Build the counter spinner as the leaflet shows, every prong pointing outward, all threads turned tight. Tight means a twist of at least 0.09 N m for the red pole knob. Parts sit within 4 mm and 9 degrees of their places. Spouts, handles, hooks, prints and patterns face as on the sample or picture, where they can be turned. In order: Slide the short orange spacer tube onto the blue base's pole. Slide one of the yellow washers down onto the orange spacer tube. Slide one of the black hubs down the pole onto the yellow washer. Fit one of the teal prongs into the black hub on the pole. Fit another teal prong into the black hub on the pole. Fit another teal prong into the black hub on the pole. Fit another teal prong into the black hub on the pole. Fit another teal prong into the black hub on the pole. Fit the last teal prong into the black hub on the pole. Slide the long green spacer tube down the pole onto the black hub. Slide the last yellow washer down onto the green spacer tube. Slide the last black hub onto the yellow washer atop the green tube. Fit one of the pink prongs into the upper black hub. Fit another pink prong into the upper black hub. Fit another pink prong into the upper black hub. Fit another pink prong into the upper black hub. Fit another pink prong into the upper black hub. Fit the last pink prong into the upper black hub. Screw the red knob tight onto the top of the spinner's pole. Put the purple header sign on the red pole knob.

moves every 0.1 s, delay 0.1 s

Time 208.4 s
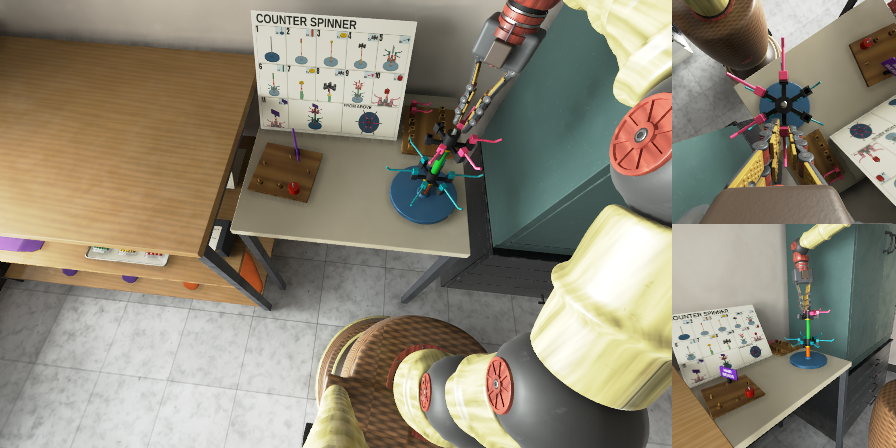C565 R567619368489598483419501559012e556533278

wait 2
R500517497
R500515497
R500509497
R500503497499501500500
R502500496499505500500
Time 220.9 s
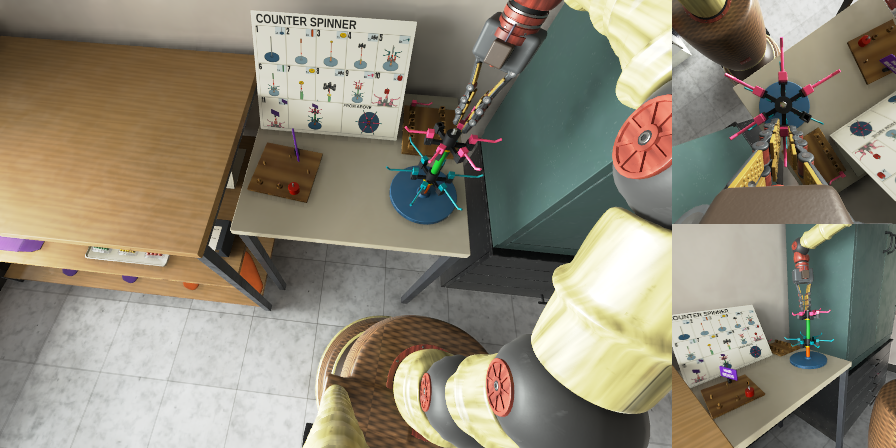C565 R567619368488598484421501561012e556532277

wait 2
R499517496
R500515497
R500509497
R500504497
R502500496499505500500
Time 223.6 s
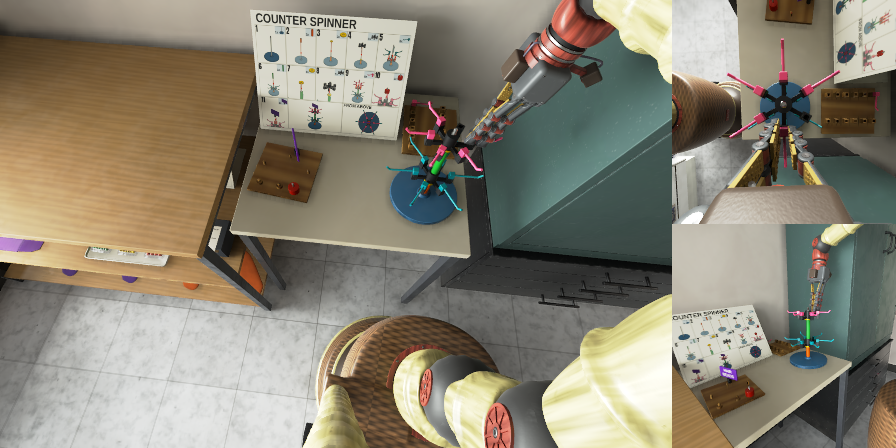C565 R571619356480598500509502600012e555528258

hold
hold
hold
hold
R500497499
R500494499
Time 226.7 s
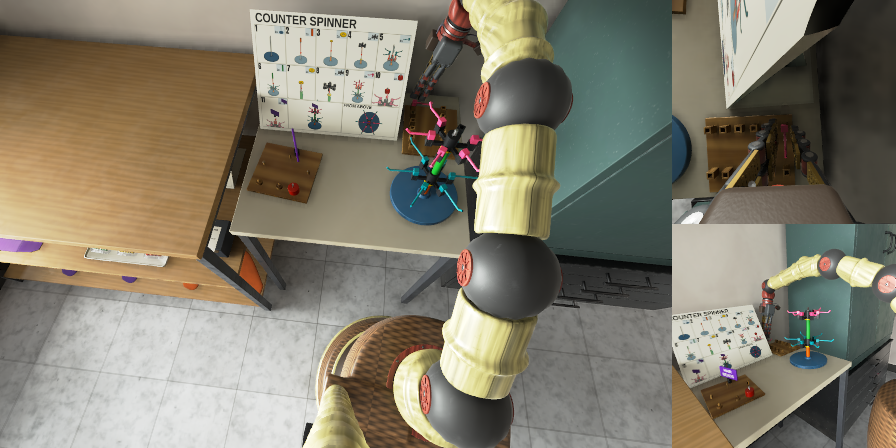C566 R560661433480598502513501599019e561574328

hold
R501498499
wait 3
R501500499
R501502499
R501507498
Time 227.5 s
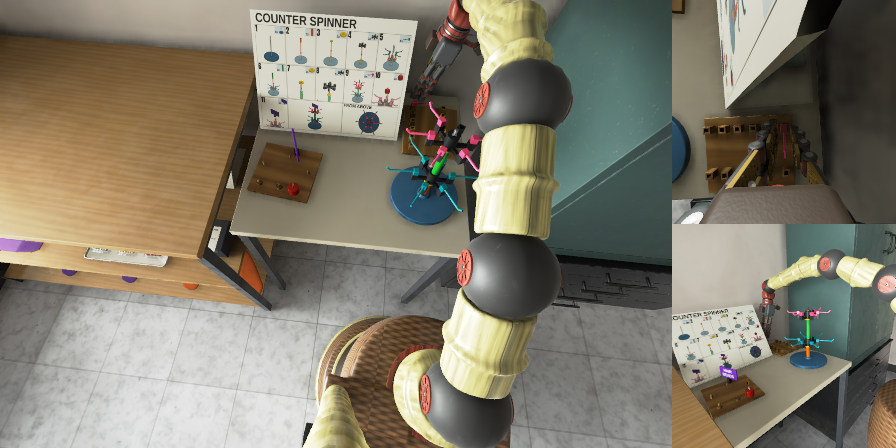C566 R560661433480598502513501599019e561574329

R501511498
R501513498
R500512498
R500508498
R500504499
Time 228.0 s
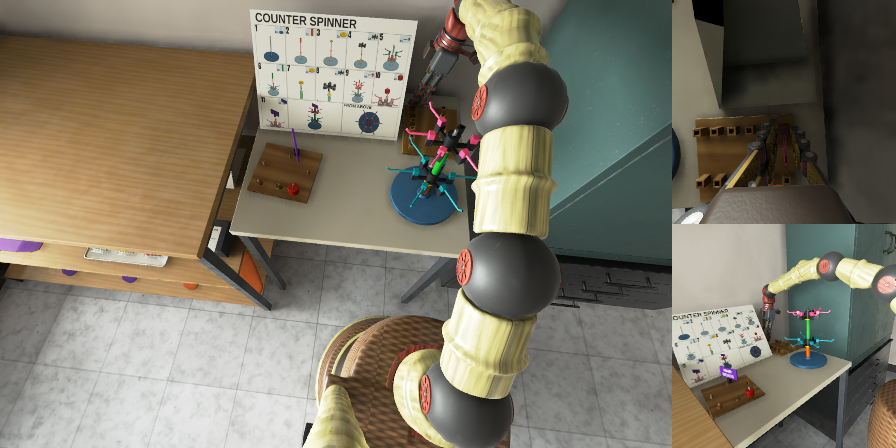C566 R560668433480598502513501599019e561576329

hold
hold
R501498498500500500480
hold
hold
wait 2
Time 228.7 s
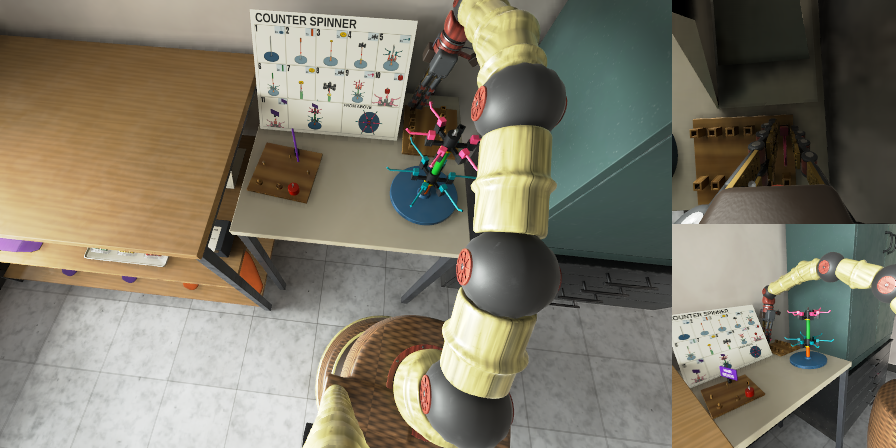C566 R560669433480598502513501599019e561576329

hold
hold
hold
hold
hold
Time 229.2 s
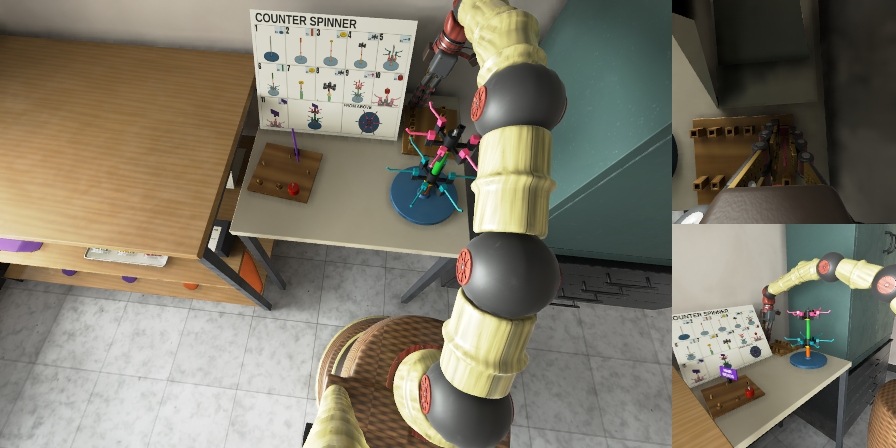C566 R560669433480598502513501599012e561576329

hold
hold
R500496499
R501493499
R501486498
R501478497
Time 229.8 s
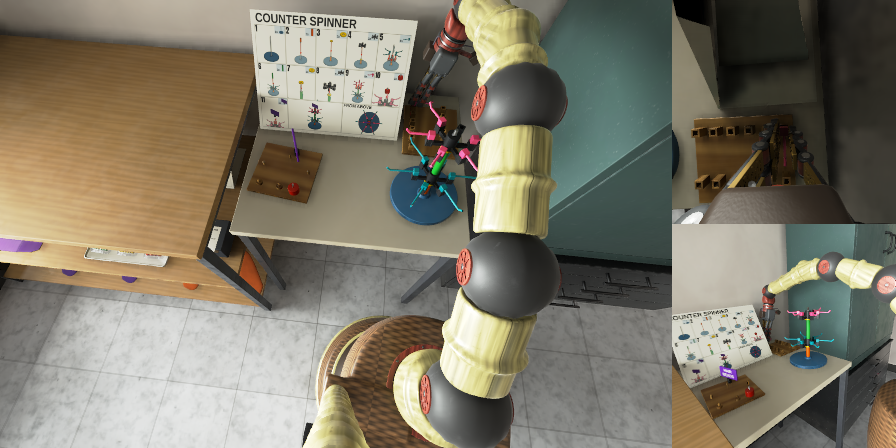C566 R560667433480598502513501599012e561576329

R501469495500498500500
R502463490500496500500
R502460482500490500500
R502460473500485500500
R502462467499482500500
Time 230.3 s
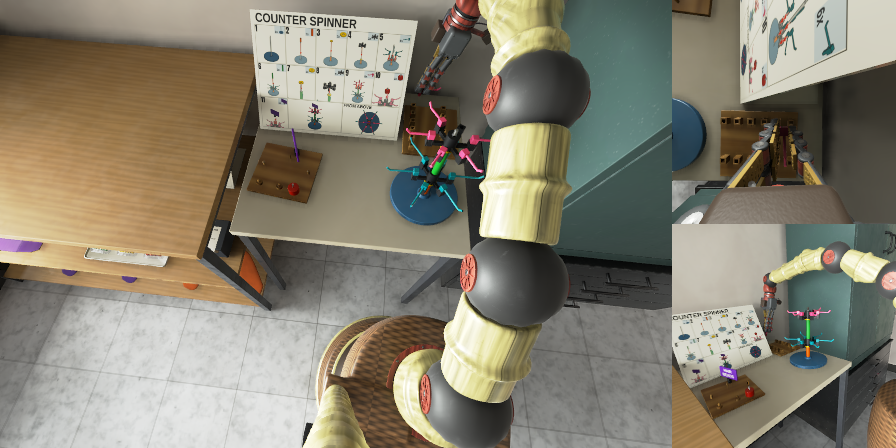C566 R561650428480598500502500600012e561568324

R502464464499481500500
R501465463499480500500
R501466462499480500500
R502468461499480499500
R503469459499480499500
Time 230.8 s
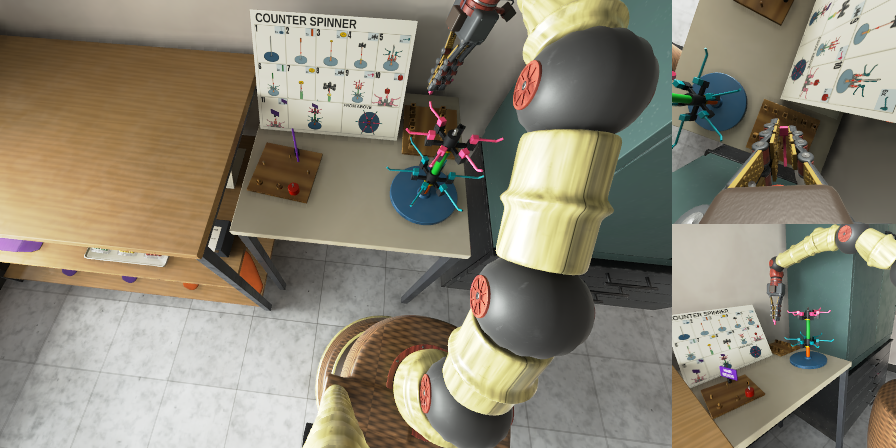C565 R561632409481598493468500595012e560553311

R504470458499480500500
R504472458499480500500
R505475457499480500500
R505478455499480499500
R506482454499481499500
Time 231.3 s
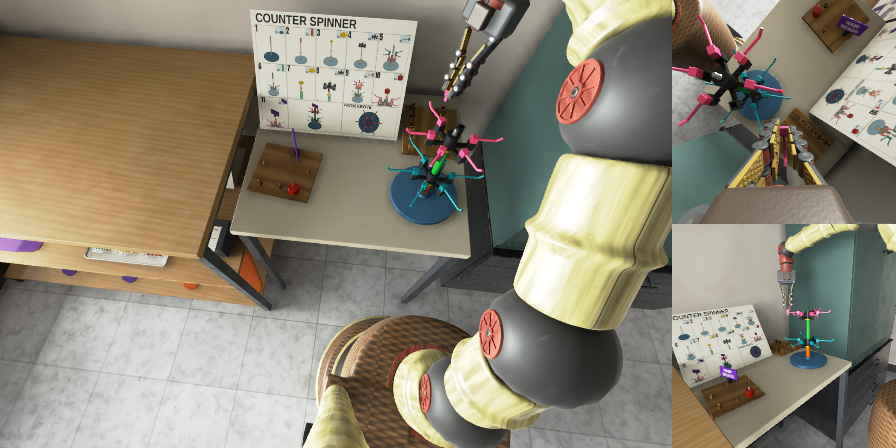C565 R564618387485598487436501577012e558540294

R506485455499483500500
R506490461499487500500
R506495469499492500500
R504499481499496500500
R502500490
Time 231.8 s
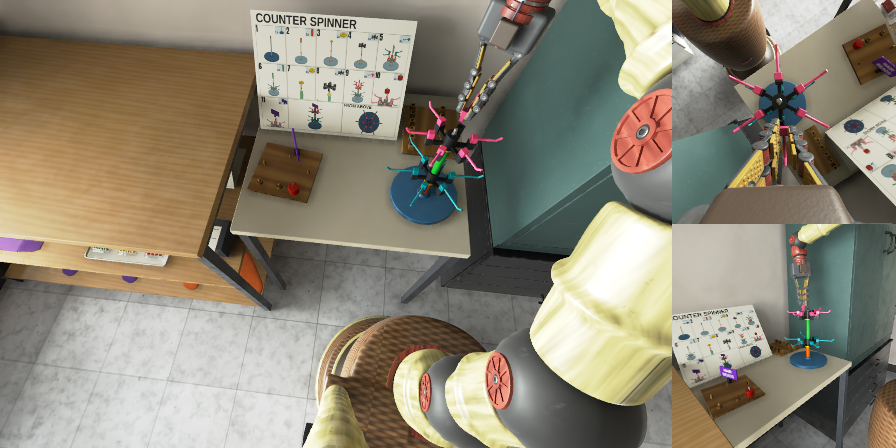C565 R566613368489598484420501560012e556532278

hold
hold
hold
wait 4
R501500499
R501501499501501499500
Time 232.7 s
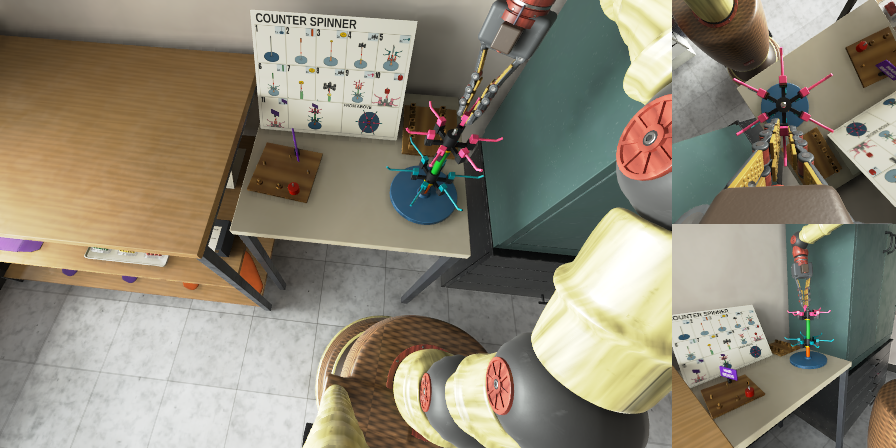C565 R566613367489598483420501559012e556532276

R501503499
R501504498
R501507498
R501509498
R501510498
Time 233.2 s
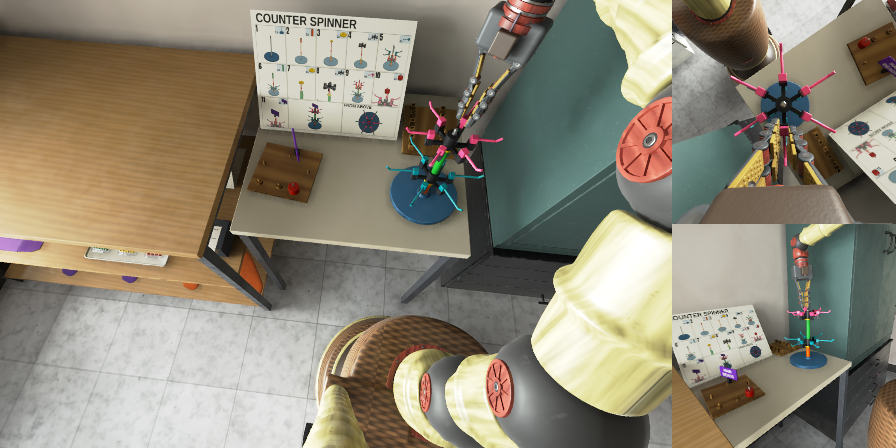C565 R567616367490598484420502560012e556532275

R500511497
R500513497
R500513497
R500516497
R500518497
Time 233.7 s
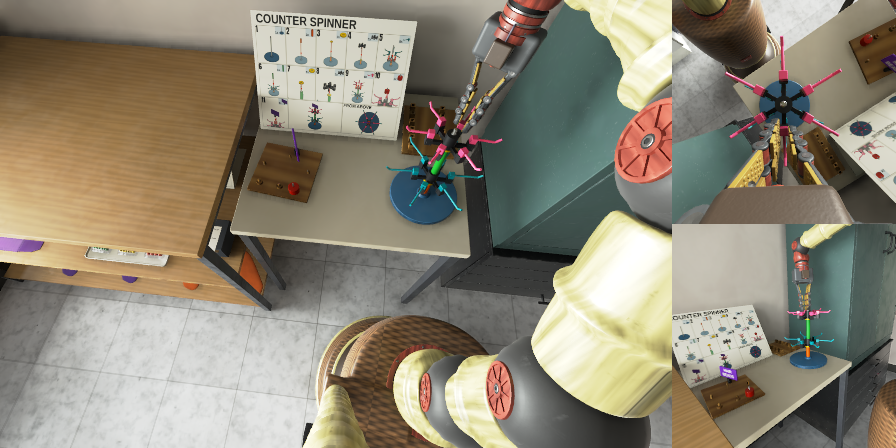C565 R567619367490598485420501560012e556532276

R500519497
hold
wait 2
R500517497
R500514497
R500509497
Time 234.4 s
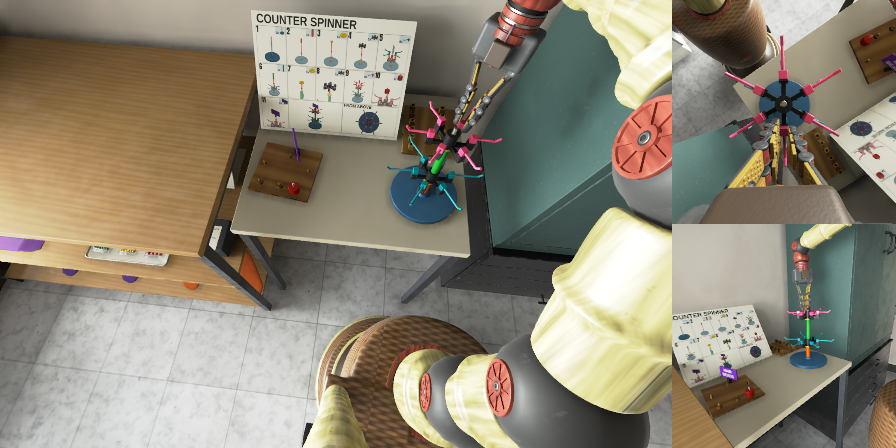C565 R567619368490598485420501560012e556532278

R500503498
R500500499
R500497499500498500500
hold
R500497498500498500510
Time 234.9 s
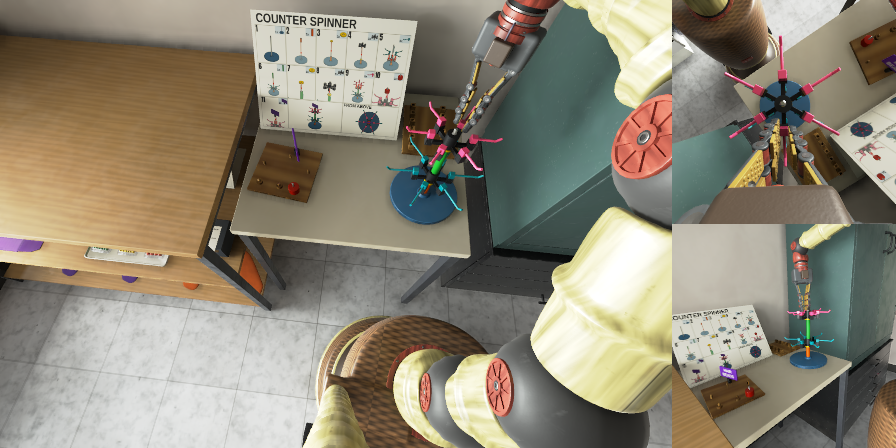C565 R567619367490598484419502559012e556532276

R500497498500499500507
hold
hold
hold
hold
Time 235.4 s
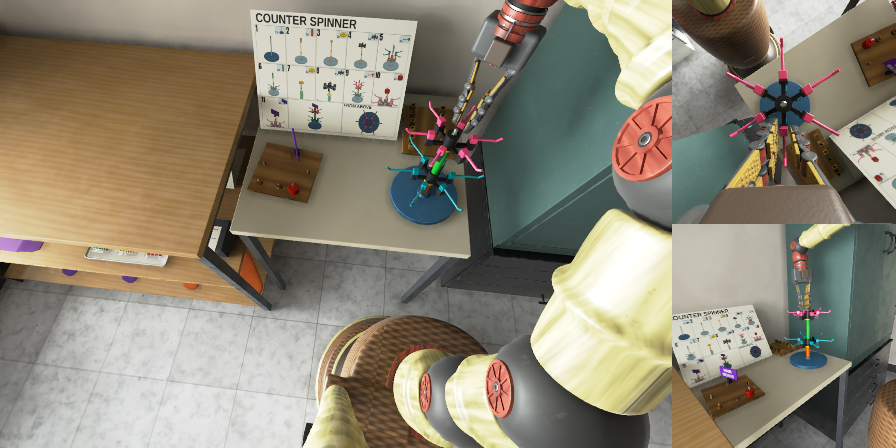C565 R566619367490598484419502558022e556532276

hold
hold
R501497499
R500494499
R498487500
R494481502
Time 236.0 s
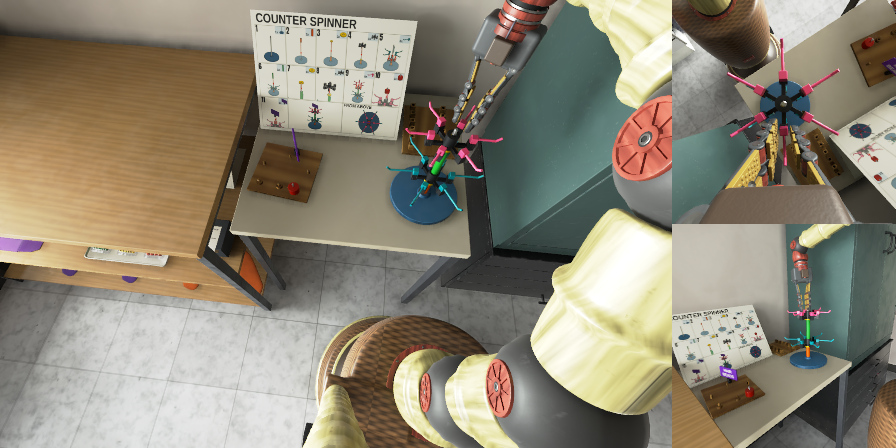C565 R566618367490598484419502558019e556532276

R481482507
R466487512500499500521
R454495514501497500500
R449504511502496499500
R448512505502495499500
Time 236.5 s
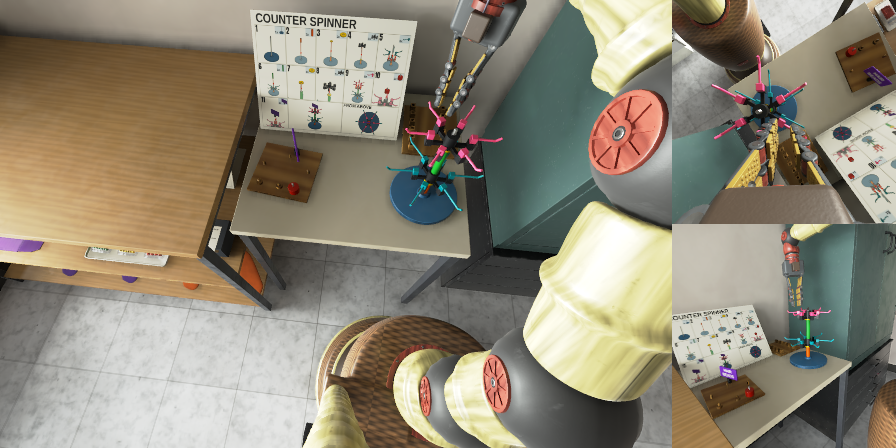C565 R553611372491598484417502556019e552532278

R450518500503493499500
R451523496503493500500
R452525493503493500500
R454527491504493500500
R455529490504493500500e485508499
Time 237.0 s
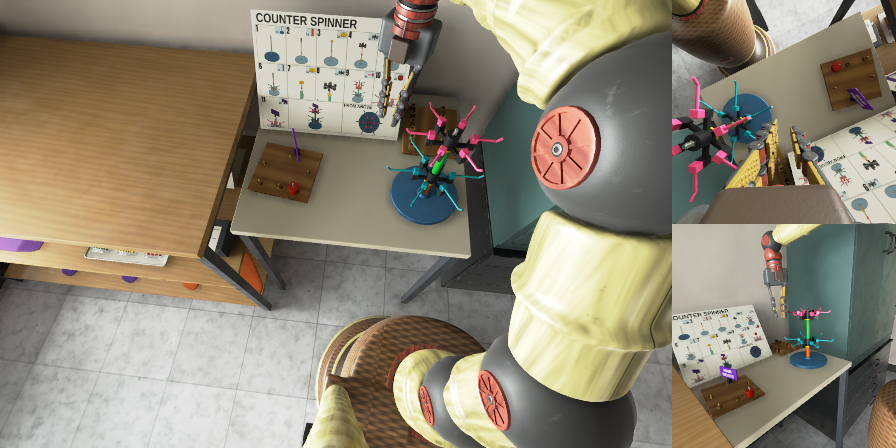C565 R526622372496599487411502546022e544533279

R455529489503493500500
R455530488503493500500
R456531489504493500500
R457531488504493500500
R457530487503493500500
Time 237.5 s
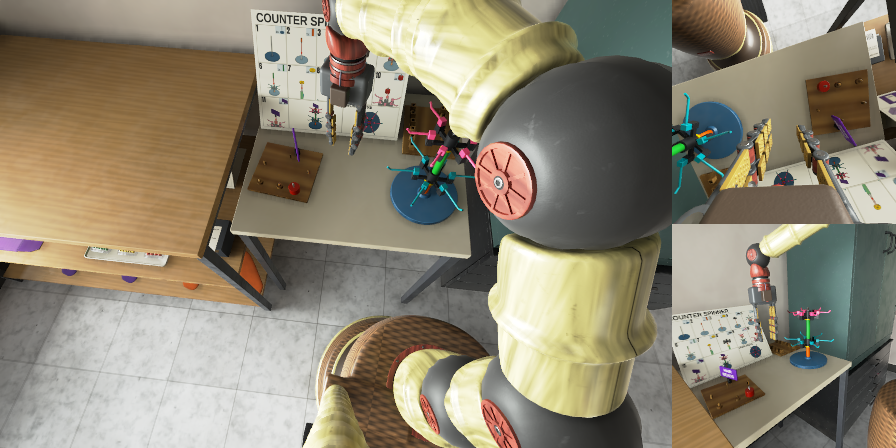C565 R501639367499600493406502534040e535536278

R457531487503493500500
R458531488503493500500
R461529489503494500500
R467524491502496501500
R475518493
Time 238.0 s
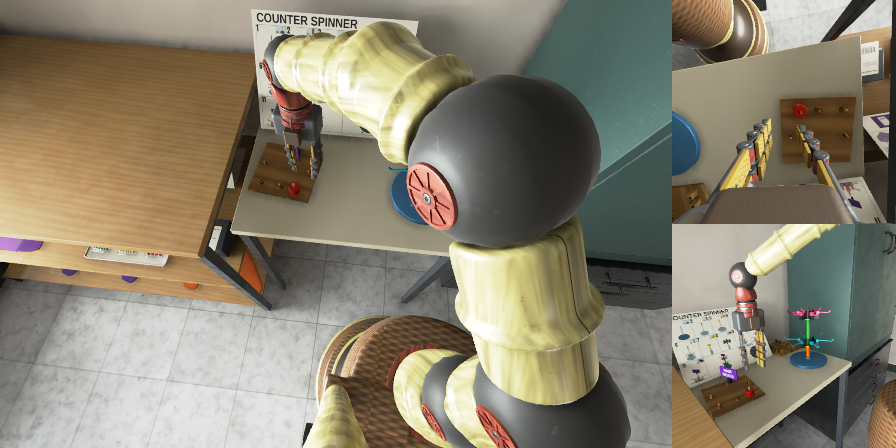C565 R478656361502600498402502522040e525541280

R486511495
R495504497501500501500
R500500498
hold
hold
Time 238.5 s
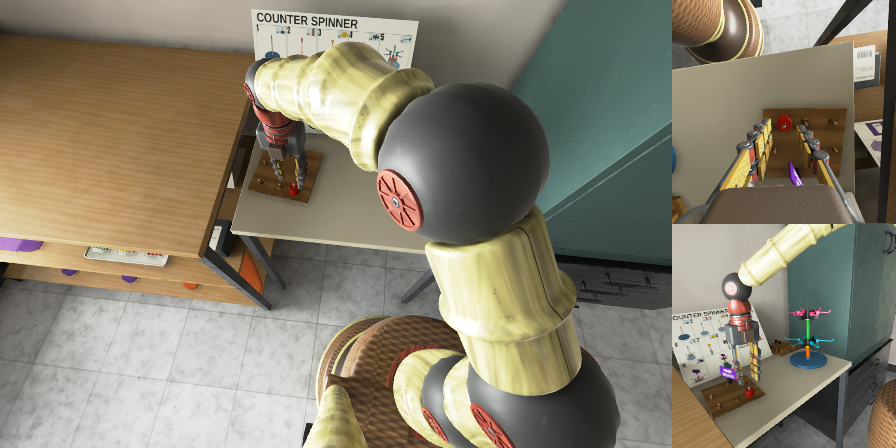C565 R471662359501600500402501520040e522543281

hold
hold
hold
R500498500
hold
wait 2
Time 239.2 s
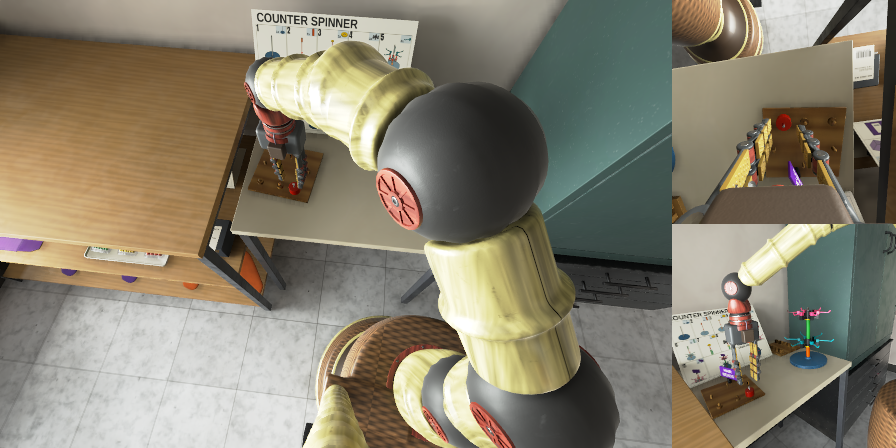C565 R471662359501600500402501520040e521543282

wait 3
R501500499
R501501499
R501506499
R501511499
R501516498
R501518498
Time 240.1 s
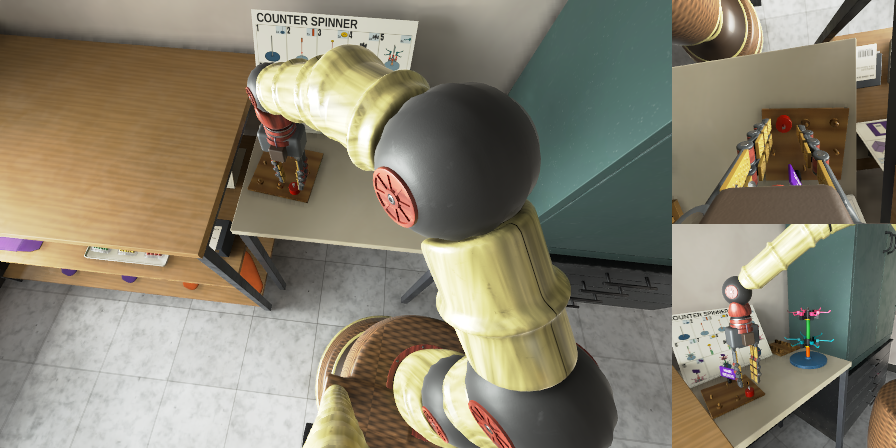C565 R471665360501600499402501520040e521544283

R501516499
R501511499
R500505499
R500502499
hold
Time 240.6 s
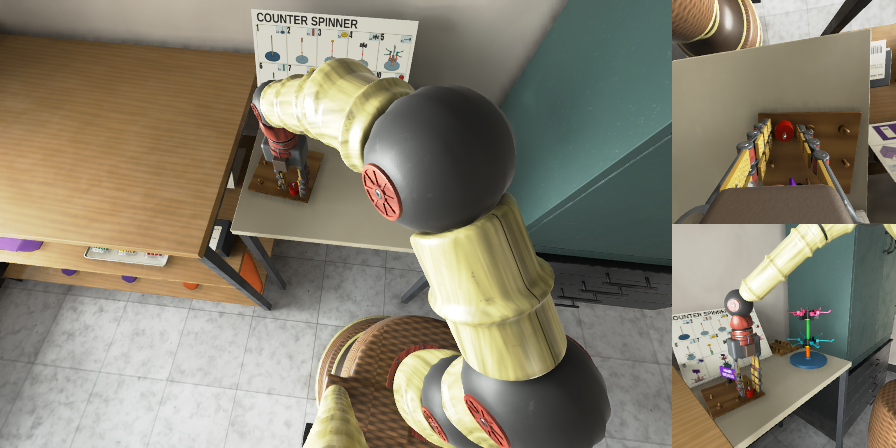C565 R471673359501600499402501520040e519547285

R501499499
R501498499500500500460
hold
hold
hold
hold
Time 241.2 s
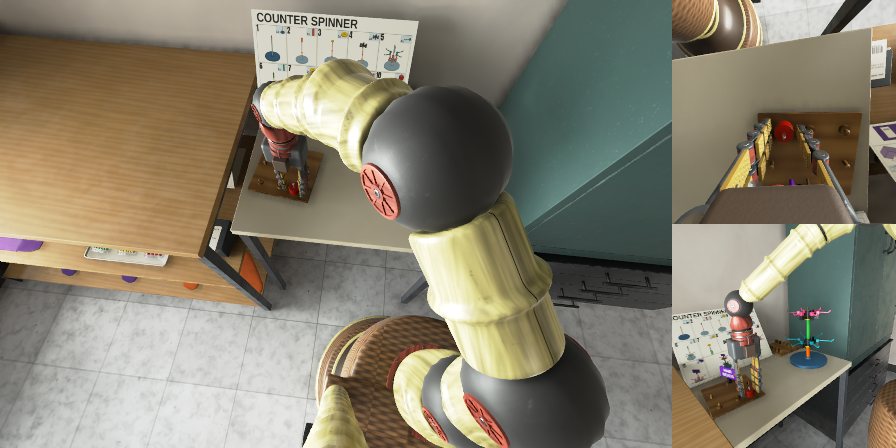C565 R471673359501600499402501520038e519547285

hold
hold
hold
hold
hold
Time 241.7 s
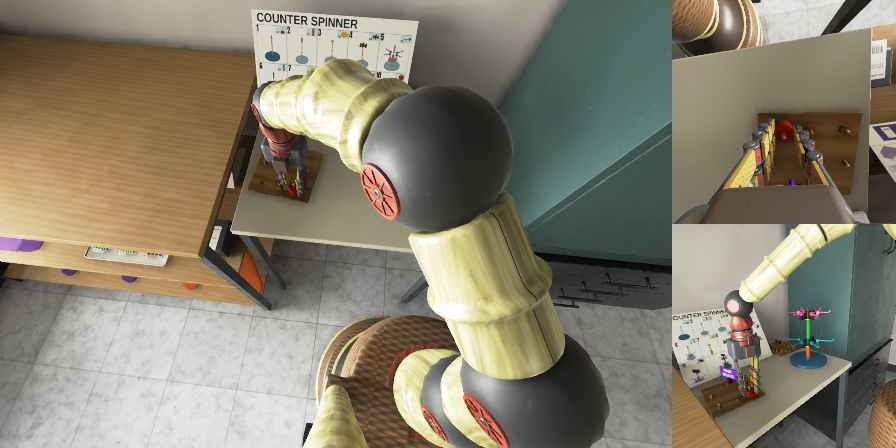C565 R471673359501600499402501520028e519547285

R501496499
R501493499
R502485498
R505476498
R514466498
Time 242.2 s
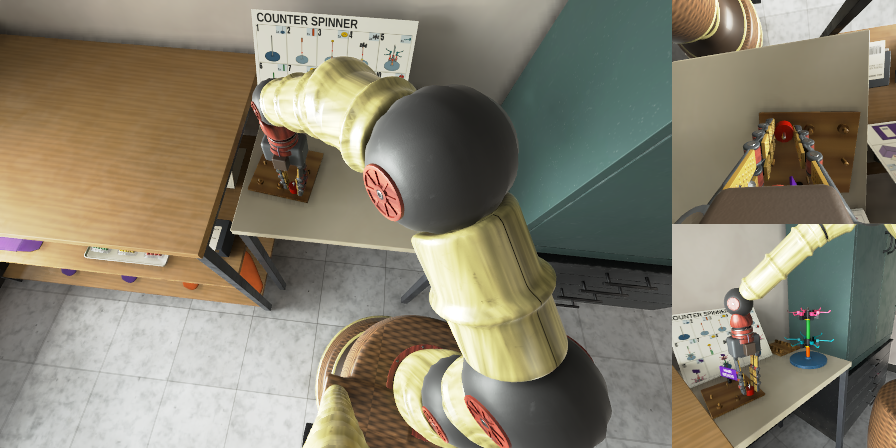C565 R472671359501600499402501520028e520546284

R524460497
R532457494
R535456493
R535455492
R534455491
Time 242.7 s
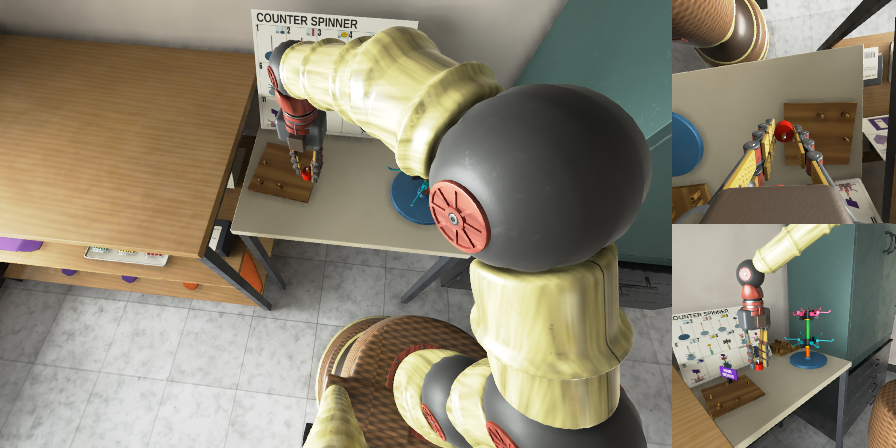C565 R484651358500600500402500520028e530537274

R534455490
R534455491499501499500
R537457493
R541461495
R546466497
